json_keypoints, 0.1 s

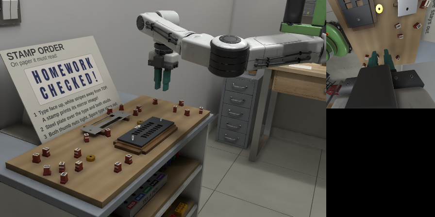R 847 104 132, -1 0 -100, 100 1 -1, 21. Base. Camera 325 1138 487, 41 -84 -35, -88 -46 7
{"arm": {"points": [847.5, 104.6, 251.8, 826.2, 104.0, 131.9, 867.4, 104.3, 131.7]}, "base": [0.0, 0.0, 0.000]}

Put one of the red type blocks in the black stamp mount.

{"arm": {"points": [892.6, 147.3, 240.4, 872.7, 143.3, 120.3, 913.2, 151.1, 120.4]}}
